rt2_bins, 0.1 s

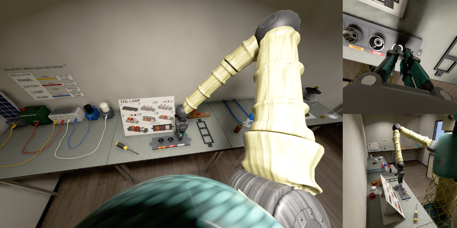R 546 -274 102, 1 -1 -100, -24 -97 1, 13. Base. Head -22 46. Camera 124 -29 807, 64 -26 -72, -37 -93 0

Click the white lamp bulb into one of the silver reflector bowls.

0 128 128 124 128 128 128 254 128 128 128 128 128
